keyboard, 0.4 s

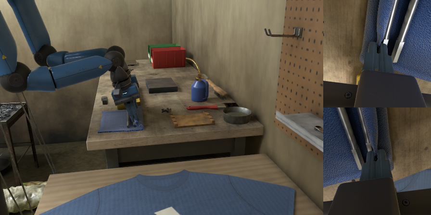R -114 411 1063, 27 96 3, 96 -27 10, 4. L -128 412 1202, 27 96 3, -96 27 -11, 3. Base. Camera 450, -1 33 94, 100 3 0

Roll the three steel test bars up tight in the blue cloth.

R> z24 L> z25
